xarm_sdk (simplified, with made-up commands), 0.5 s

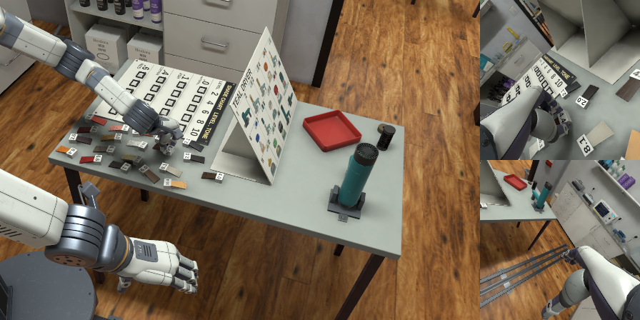R 418 -451 1087, 0 0 -100, 100 0 0, 96, tips 15 -12 123, 21 106 124, 4 106 125, -13 107 122, -28 104 102. L 531 114 842, 0 0 -100, -67 -75 0, 11, tips 15 -29 124, 15 -66 125, 7 -44 69, -10 -40 61, -21 -40 55. Base. Camera 388 -856 1827, 25 64 -72, 96 -27 9
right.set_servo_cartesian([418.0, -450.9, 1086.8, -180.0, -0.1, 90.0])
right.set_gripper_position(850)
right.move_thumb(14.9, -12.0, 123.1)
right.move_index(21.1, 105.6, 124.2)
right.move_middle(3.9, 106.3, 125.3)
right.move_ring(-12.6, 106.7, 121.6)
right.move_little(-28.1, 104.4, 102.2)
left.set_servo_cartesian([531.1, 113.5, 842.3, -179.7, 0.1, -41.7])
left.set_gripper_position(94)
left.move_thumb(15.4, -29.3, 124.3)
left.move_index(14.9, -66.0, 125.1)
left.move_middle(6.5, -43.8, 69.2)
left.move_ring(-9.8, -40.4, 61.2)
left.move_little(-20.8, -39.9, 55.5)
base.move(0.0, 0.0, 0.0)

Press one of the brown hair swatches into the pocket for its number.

right.set_servo_cartesian([418.1, -450.5, 1087.0, -180.0, 0.0, 90.0])
left.set_servo_cartesian([532.6, 219.0, 873.2, -180.0, 0.1, -38.5])
left.set_gripper_position(0)
left.move_thumb(16.2, -41.8, 121.2)
left.move_index(16.4, -53.9, 122.0)
left.move_middle(6.6, -43.9, 64.5)
left.move_ring(-9.7, -41.3, 56.7)
left.move_little(-21.1, -40.7, 52.3)
